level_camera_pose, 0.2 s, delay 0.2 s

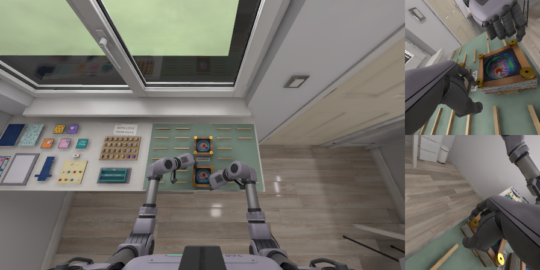R 78 849 18, -4 100 -2, -91 -4 -42, 26, tips 15 18 124, 23 76 125, 5 44 74, -11 40 66, -27 37 59. L -76 847 132, 3 100 2, -91 4 -41, 25, tips 15 -18 124, 23 -73 126, 5 -43 74, -11 -40 66, -27 -38 59. Base. Head 0 69. Camera 924, 0 93 36, 100 0 0
R520712255496600498409496458026t500500500i500500500m500500500r500500500l500500500 L481712283503600502409504459025t500500500i500500500m500500500r500500500l500500500 B500500500 E500500

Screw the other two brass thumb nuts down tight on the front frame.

R514712256496600498409496459027 L487712282504600502409504459027t500499500i501496500l500500499 E499500
